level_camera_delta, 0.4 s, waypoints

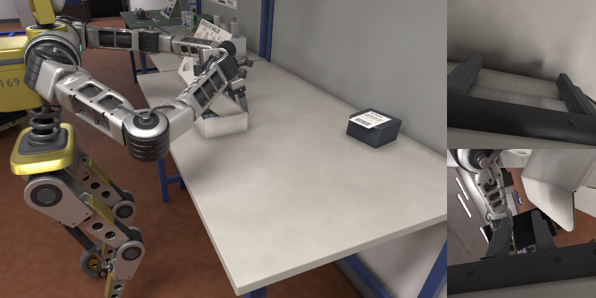R -74 298 974, -35 26 90, 7 96 -25, 30. L 53 474 1096, 24 97 9, 35 0 -94, 110. Base. Camera 528, 0 52 85, 100 1 0

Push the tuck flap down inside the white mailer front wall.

R484528517509500476500 L500500500 B500500500
